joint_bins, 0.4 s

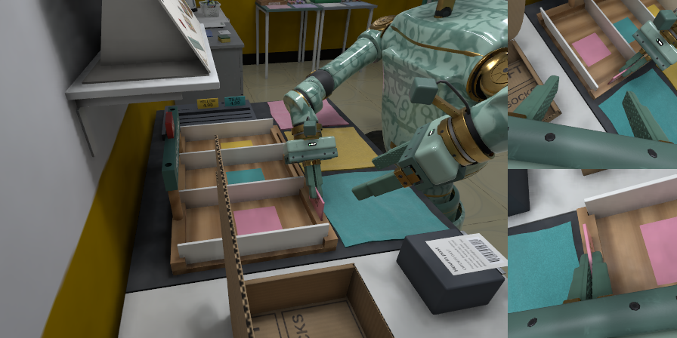R joints 81 -16 -61 59 90 -81 -1, 543 243 75, 3 64 -77, 100 -5 -1, 3. L joints 54 80 -13 100 138 -93 -2, 533 404 233, 47 -52 -71, -74 -67 1, 83. Torso joints 189. Base. Camera 800 751 522, -18 -80 -57, -97 23 -1

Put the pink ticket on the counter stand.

126 128 127 128 126 130 127 0 128 128 128 128 128 128 128 193 128 128 128 128
